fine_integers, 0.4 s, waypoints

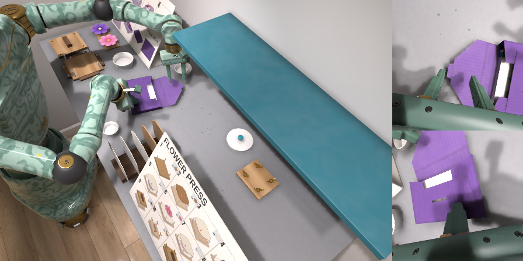R 527 74 42, 31 43 -85, 29 -89 -34, 0. L 693 188 62, 9 -32 -94, -96 -27 0, 48. Base. Camera 728 -615 870, 4 55 -83, 100 -1 5
52722,7362,4161,-26639,-3197,-5262,0,69278,18811,6188,23139,-17628,3967,4816,0,0,0

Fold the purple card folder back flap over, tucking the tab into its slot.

52717,7390,3588,-26696,-3130,-5139,0,69872,18205,4788,23480,-17157,4102,5116,-10,30,-3
